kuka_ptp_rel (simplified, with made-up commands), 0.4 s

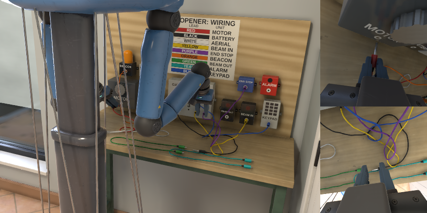R joints 25 -15 140 10 -103 -21, 369 -309 185, 39 0 -92, 0 -100 0, 27. L joints 15 -2 101 35 -74 -9, 531 210 90, 53 -43 -73, 0 -87 50, 13. Torso joints 778. Base. Camera -986 -597 699, 89 32 -34, 35 -94 3

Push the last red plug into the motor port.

R: PTP_REL {A1 0.02, A2 -0.05, A3 0.06, A4 0.01, A5 0.00, A6 -0.01}
L: PTP_REL {A1 -0.62, A2 1.33, A3 -1.47, A4 -0.21, A5 0.48, A6 0.43}
L: GRIP(0.0)
